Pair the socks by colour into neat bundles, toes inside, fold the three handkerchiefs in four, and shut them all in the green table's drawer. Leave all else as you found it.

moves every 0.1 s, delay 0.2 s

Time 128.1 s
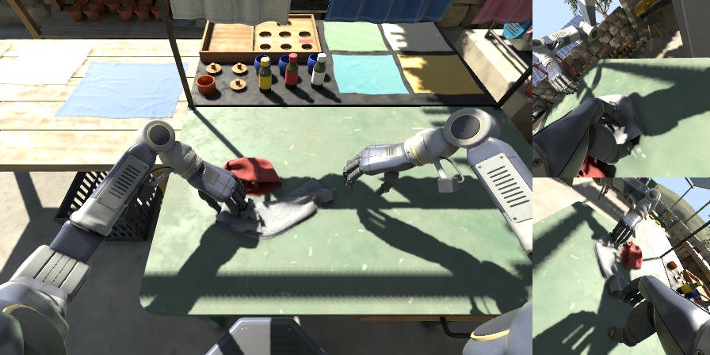C555 R558633336500600500403500526050t515514625i521579625m504579625r488580622l472582609e612598263 L473646328512599495407513534025t515473624i521433625m504433625r487436622l472433610e409614278 E500555

L501501499t500496500i500504500m500505500r500506500l500506500
L502501499t500496500i500504500r501506500l500506500
L502501498t500496500i500504500m500504500r501506500l500506500
Lt500495500i500504500m500504500r500506500l500506500
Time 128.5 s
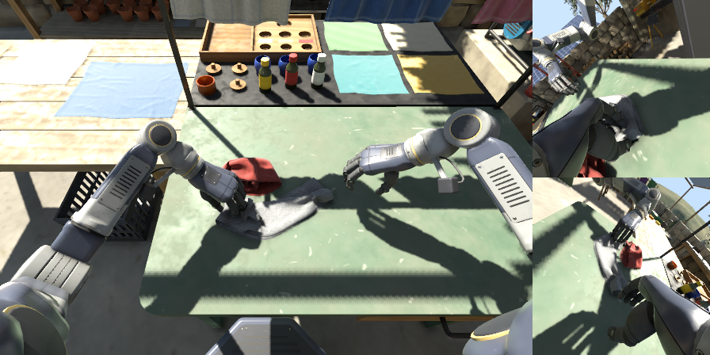C555 R558633336500600500403500526050t515514625i521579625m504579625r488580622l472582609e612598263 L475646328512599495407513534016t515469624i521438625m504438625r487442622l472440610e409614278 E500555

L500502499t500495500i500504500m500504500r500506500l500506500
Lt500495499i500504500m500504500r500506499l500506500
Lt500494499i500505500m500504500r500506499l500505499
Lt500494500i500505500m500504501
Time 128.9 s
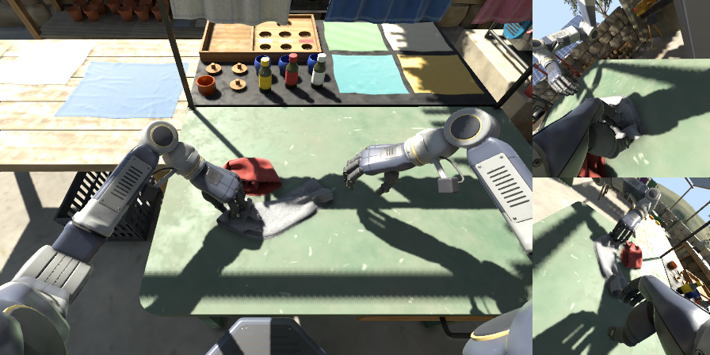C555 R558633336500600500403499526050t515514625i521579625m504579625r488580622l472582609e612598263 L475646328512599496407513534008t515465625i521442625m504442625r487448622l472448610e409614278 E500555

Li500506500m500504500
Lt500494500i500507500m500505500
Lt500491499i500508499m500501500
Li500506498m500501499
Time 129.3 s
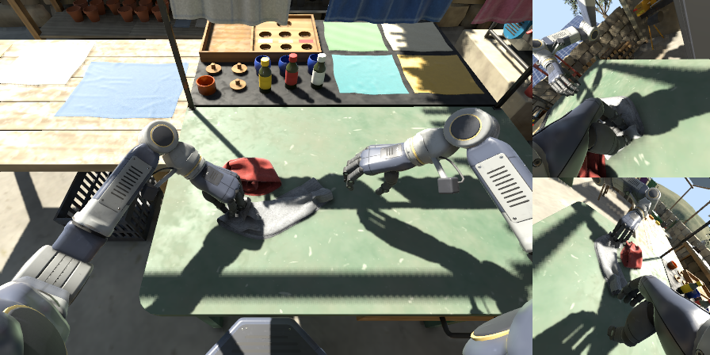C555 R558633336500600500403499526050t515514625i521579625m504579625r488580622l472582609e612598263 L475646328512599496407513534003t515463626i521445627m504445626r487452622l472451609e409614278 E500555

Lt501480493i499511496m501506498
Lt503468486i498518493m501510496
Lt505460479i497524490m501512495
hold
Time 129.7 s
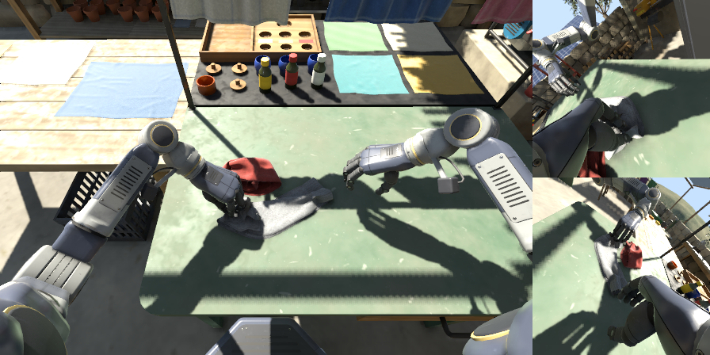C555 R558633336500600500403499526050t515514625i521579625m504579625r488580622l472582609e612598263 L475646328512599496407513534000t515461626i521446627m504446626r487452622l472451609e409614278 E500555

Li498523489
hold
L499498499
L500491499m500511495
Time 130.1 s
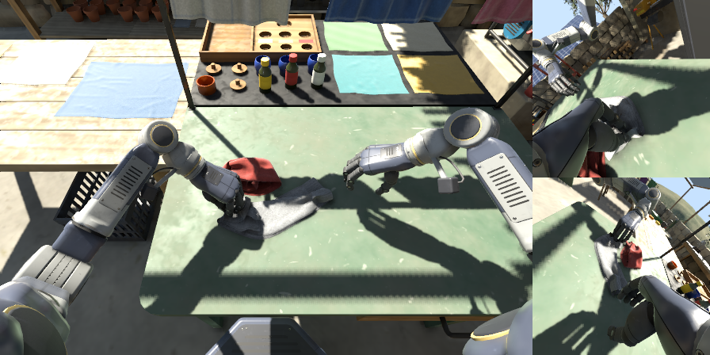C555 R558633336500600500403499526050t515514625i521579625m504579625r488580622l472582609e612598263 L475646328512599496407513534000t514460625i522447626m504447625r487452622l472451609e409614278 E500555

L503486498t505462480
L506483497500499500500
L508482496500498501500
L509483495501496503500m502510495
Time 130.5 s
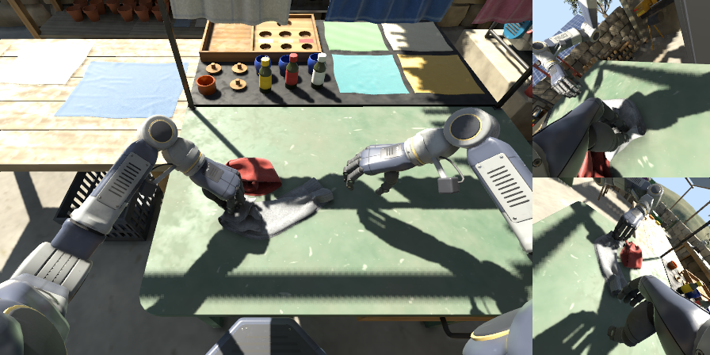C555 R558633336500600500403500526050t515514625i521579625m504579625r488580622l472582609e612598263 L477640327512599495406512533000t514459625i521447626m503448625r487453621l472451609e409613279 E500555

L510486495502494504500e498495505
L512488495502492505500
L512491495501491505500
L511495496501492505500
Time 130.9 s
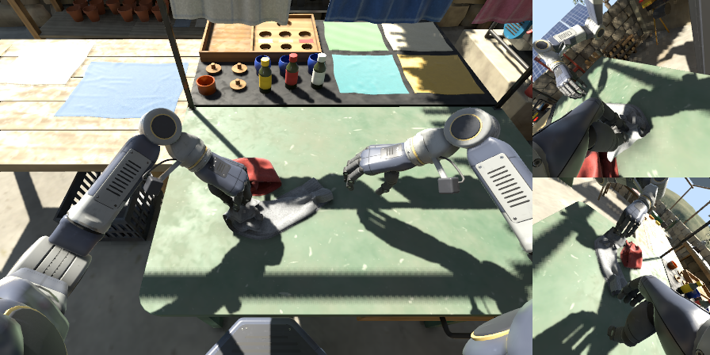C555 R558633336500600500403500526050t515514625i521579625m504579625r488580622l472582609e612598263 L480635326507600498404507527000t514459625i521447626m504448625r487453621l472451609e409612281 E500555

L507498497501495504500
L502499498
hold
hold
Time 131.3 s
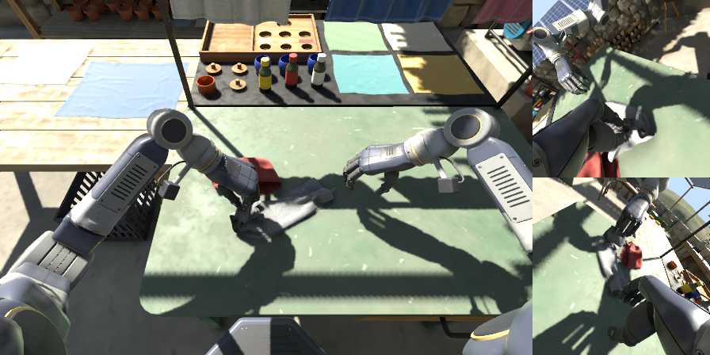C555 R558633336500600500403500526050t515514625i521579625m504579625r488580622l472582609e612598263 L484633324500600499401500517000t514459625i521447626m504448625r487453621l472451609e409611282 E500555

hold
L500499499
L503498498500498501500
L506496497501495503500
L509496497501494504500
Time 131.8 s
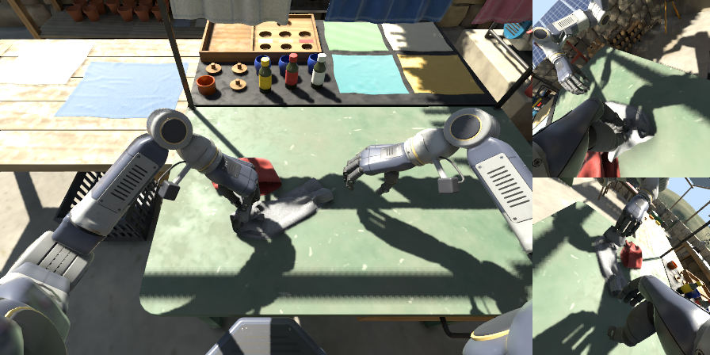C555 R558633336500600500403500526050t515514625i521579625m504579625r488580622l472582609e612598263 L484633324500600499401500517000t514459625i521447626m504448625r487453621l472451609e410611283 E500555

L511496496500494504500
L512496497500492505500
L512496497501491506500
L513498498501491506500
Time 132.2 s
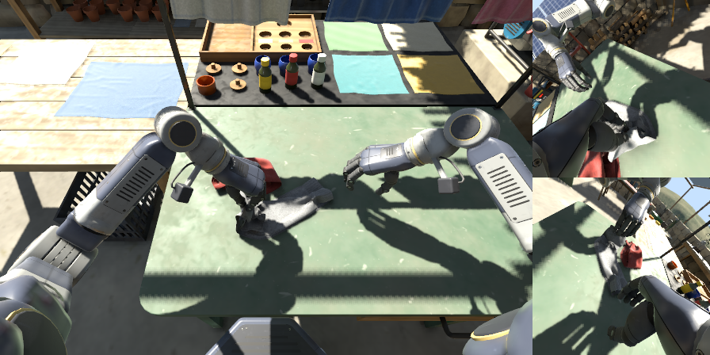C555 R558633336500600500403500526050t515514625i521579625m504579625r488580622l472582609e612598263 L489631323494600500400494507000t514459625i521447626m504448625r487453621l472451609e412610286 E500555

L514499499500491506500
L514501500500491506500
L514503501500490507500
L514505502499490507500
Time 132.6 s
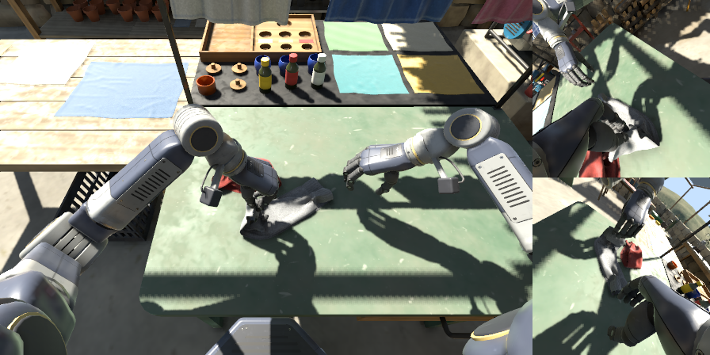C555 R558633336500600500403500526050t515514625i521579625m504579625r488580622l472582609e612598263 L494630323484599498401484493000t514459625i521447626m504448625r487453621l472451609e416607292 E500555

L514506503499490507500e514491516
L513507503499490507500
L512507503499491506500
L511508503498492506500
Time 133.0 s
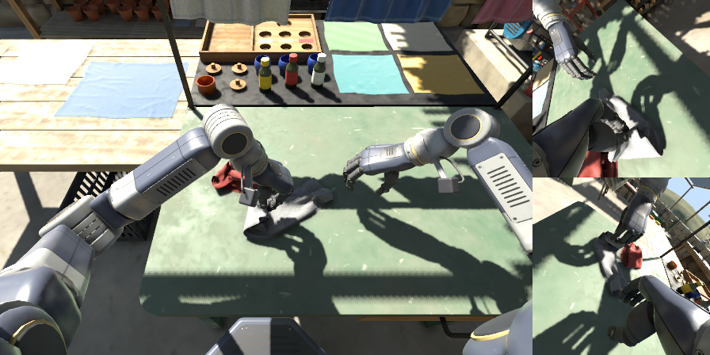C555 R558633336500600500403500526050t515514625i521579625m504579625r488580622l472582609e612598263 L500633324474596494406473479000t514459625i522447626m504447626r487453621l472451609e423604299 E500555

L510510503498493506500
L509510504498493506500
L507510504499494506500
L505509503499495505500
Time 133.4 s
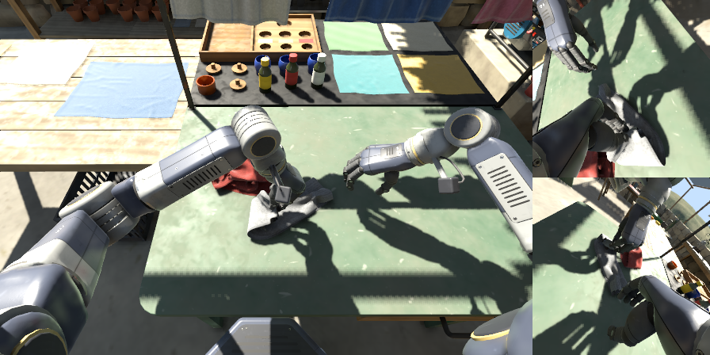C555 R558632336500600500403500526050t515514625i521579625m504579625r488580622l472582609e612598263 L505637326466593487412463469000t514459625i522447626m504447626r487453621l472451609e430602303 E500555

L504508502498496504500
L502504501
hold
hold
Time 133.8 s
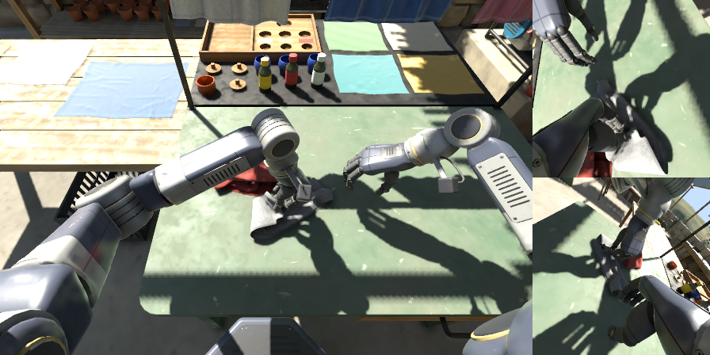C555 R558632336500600500403500526050t515514625i521579625m504579625r488580622l472582609e612598263 L507640327460590482418457464000t514459625i522447626m504447626r487453621l472451609e434601305 E500555

hold
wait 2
L500502499
L501504499
L501505499
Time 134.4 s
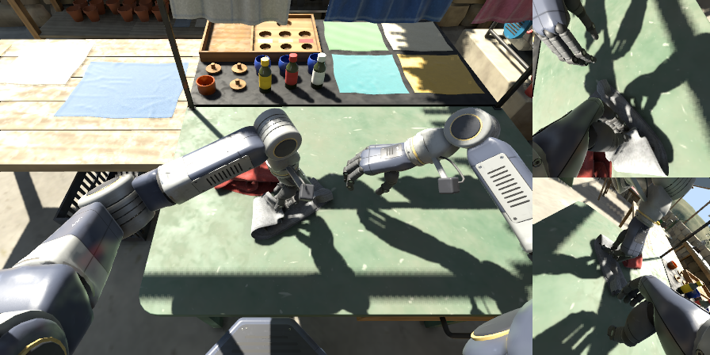C555 R558632336499600500403499526050t515514625i521579625m504579625r488580622l472582609e612598263 L508641328460590482418456464000t514459625i522447626m504447626r487453621l472451609e435601305 E500555

L501504499
L500502499
hold
L499500499
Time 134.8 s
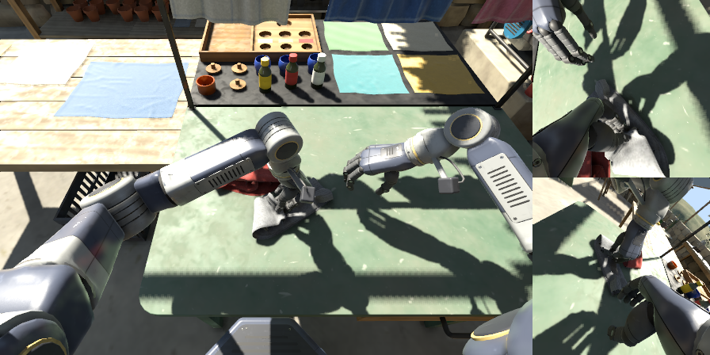C555 R558632336499600500403499526050t515514625i521579625m504579625r488580622l472582609e612598263 L508643327460590482418456464000t514459625i522447626m504447626r487453621l472451609e435602304 E500555

hold
Li497522490
L500499499t504475488i498514494m500504497r500495501l499495501
L501498500t502498497i499497499m500492499r500490500l499486502
Lt501516499i499486499m500485500r500477502l500480501
L501499500t502518500i500484499m500485500r500484500l501483500
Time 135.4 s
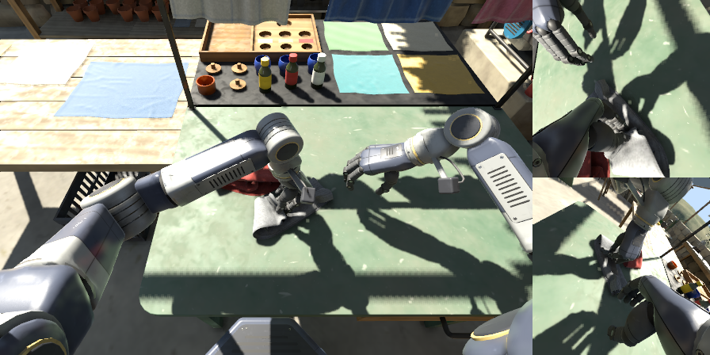C555 R558632336500600500403499526050t515514625i521579625m504579625r488580622l472582609e612598263 L509643328460590482418456464000t513459625i521446626m504445625r487448622l471446610e436601305 E500555

L501498500t502520500i500484499m500489500l501491499
L501498500t500508500i500493500m500496500r500496499l501496499
L500498500t500501500i500499500
L500498500
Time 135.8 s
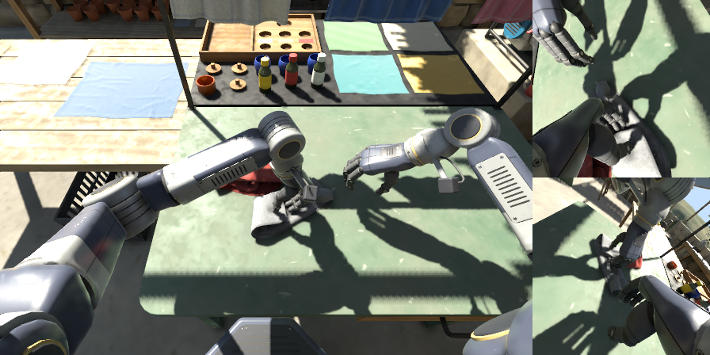C555 R558632336499600500403499526050t515514625i521579625m504579625r488580622l472582609e612598263 L510642328460590482418456464034t515478624i521429625m504430625r487432622l472429610e436601305 E500555

L500499500
hold
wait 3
L499497499
R499499499500499499500 L499494499
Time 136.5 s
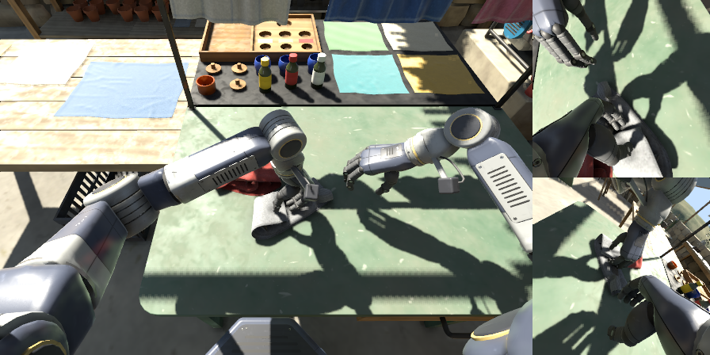C555 R558632336499600500403499526050t515514625i521579625m504579625r488580622l472582609e612598263 L510642328460590482418456464031t515476624i521430625m504430625r487430622l472428609e437601305 E500555

L499492499
R499499499500499500500 L499492499
R498499499500498500500 L499491499
R498499499500498500500 L500491499
